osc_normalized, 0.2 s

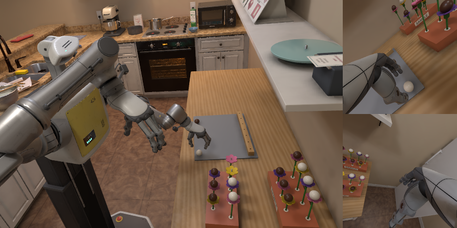R 465 -198 1348, 0 0 -100, 95 -32 0, 104, tips 9 -10 133, 25 112 135, 7 113 135, -11 113 131. L 480 345 873, 0 0 -100, -99 -13 0, 58, tips 13 -14 134, 25 -87 135, 6 -88 136, -11 -44 71. Base. Camera 754 -713 1776, -31 79 -53, 95 30 -11

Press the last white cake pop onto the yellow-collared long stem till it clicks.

[0.000, 0.000, 0.000, 0.000, 0.000, 0.000, -1.00, 0.000, 0.000, 0.000, 0.000, 0.000, 0.000, 0.000, 0.000, 0.000, 0.000, 0.000, 0.000, -0.001, 0.000, -0.039, 0.000, 0.000, 0.000, -0.02, 0.009, -0.029, 0.000, 0.000, 0.019, 0.000, 0.000, 0.023, 0.000, 0.000, 0.000, 0.000, 0.000, 0.000, 0.000]
